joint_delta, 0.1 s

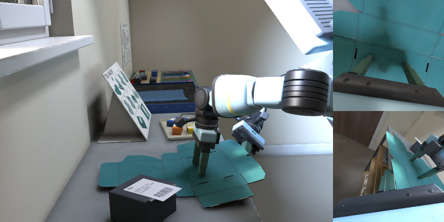R joints 107 55 -91 134 -142 24 -13, 449 -33 837, 37 84 -39, 71 1 71, 0. L joints 142 11 -110 79 -79 73 -115, 607 30 845, 18 -1 -98, 1 -100 2, 85. Torso joints 277. Base. Camera 788 1132 1282, -8 -97 -23, -99 9 -4

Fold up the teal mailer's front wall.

R502499498497503498498500 L481499492503488486506501
